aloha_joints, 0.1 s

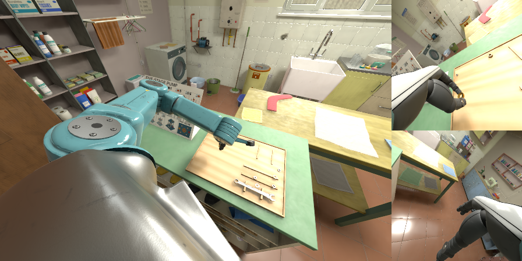R joints 94 102 -82 129 -110 69 -135, 371 -450 1142, 0 0 -100, 97 -24 0, 96, tips 15 -12 123, 21 106 124, 4 106 125. L joints 71 57 -89 126 37 -102 120, 412 301 984, 0 0 -100, -63 -77 0, 5, tips 16 -32 124, 16 -59 125, 7 -45 63. Torso joints 399. Base. Head 53 45. Camera 89 65 1458, 43 57 -70, 80 -60 0
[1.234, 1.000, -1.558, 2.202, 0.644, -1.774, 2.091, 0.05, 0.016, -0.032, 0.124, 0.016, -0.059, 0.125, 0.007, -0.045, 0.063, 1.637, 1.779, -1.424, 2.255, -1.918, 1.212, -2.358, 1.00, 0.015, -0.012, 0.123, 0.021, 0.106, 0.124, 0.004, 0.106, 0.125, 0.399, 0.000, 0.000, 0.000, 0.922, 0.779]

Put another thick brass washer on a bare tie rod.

[1.216, 1.170, -1.526, 2.296, 0.673, -1.779, 2.110, 0.00, 0.017, -0.041, 0.122, 0.017, -0.050, 0.122, 0.007, -0.045, 0.063, 1.637, 1.779, -1.424, 2.255, -1.919, 1.213, -2.358, 1.00, 0.015, -0.012, 0.123, 0.021, 0.106, 0.124, 0.004, 0.106, 0.125, 0.399, 0.000, 0.000, 0.000, 0.922, 0.779]
